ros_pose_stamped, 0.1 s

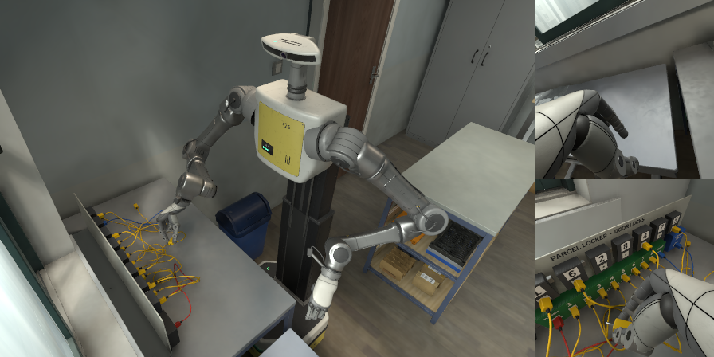R 512 -157 184, 25 50 -83, 54 -78 -31, 4, tips 16 36 134, 17 63 136, 7 49 68, -11 47 60. L 298 369 117, 8 -15 -99, -87 -50 1, 18, tips 15 -27 135, 16 -75 135, 7 -47 80, -11 -43 71. Base. Camera 859 690 1146, -56 -56 -61, -73 68 4
right_pose: {position: {x: 0.5119, y: -0.1570, z: 0.1843}, orientation: {x: -0.925, y: -0.245, z: -0.192, w: 0.218}}
right_gripper: {position: 0.0041}
right_thumb: {thumb_x: 0.0161, thumb_y: 0.0356, thumb_z: 0.1342}
right_index: {index_x: 0.0172, index_y: 0.0629, index_z: 0.1356}
right_middle: {middle_x: 0.0074, middle_y: 0.0488, middle_z: 0.0678}
right_ring: {ring_x: -0.0107, ring_y: 0.0469, ring_z: 0.0600}
left_pose: {position: {x: 0.2983, y: 0.3686, z: 0.1174}, orientation: {x: 0.863, y: -0.497, z: 0.073, w: 0.046}}
left_gripper: {position: 0.0176}
left_thumb: {thumb_x: 0.0146, thumb_y: -0.0268, thumb_z: 0.1345}
left_index: {index_x: 0.0160, index_y: -0.0745, index_z: 0.1351}
left_middle: {middle_x: 0.0070, middle_y: -0.0468, middle_z: 0.0802}
left_ring: {ring_x: -0.0109, ring_y: -0.0435, ring_z: 0.0712}
base: {forward: 0.0000, left: 0.0000, turn_left: 0.000}

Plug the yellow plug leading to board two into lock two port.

right_pose: {position: {x: 0.5312, y: -0.1709, z: 0.1831}, orientation: {x: -0.942, y: -0.164, z: -0.204, w: 0.212}}
right_gripper: {position: 0.0000}
right_thumb: {thumb_x: 0.0211, thumb_y: 0.0641, thumb_z: 0.1227}
right_index: {index_x: 0.0227, index_y: 0.0354, index_z: 0.1226}
right_middle: {middle_x: 0.0073, middle_y: 0.0483, middle_z: 0.0672}
right_ring: {ring_x: -0.0107, ring_y: 0.0461, ring_z: 0.0597}
left_pose: {position: {x: 0.2985, y: 0.3685, z: 0.1171}, orientation: {x: 0.863, y: -0.497, z: 0.073, w: 0.046}}
left_gripper: {position: 0.0175}
left_thumb: {thumb_x: 0.0149, thumb_y: -0.0269, thumb_z: 0.1346}
left_index: {index_x: 0.0163, index_y: -0.0738, index_z: 0.1349}
left_middle: {middle_x: 0.0069, middle_y: -0.0472, middle_z: 0.0800}
left_ring: {ring_x: -0.0109, ring_y: -0.0435, ring_z: 0.0707}
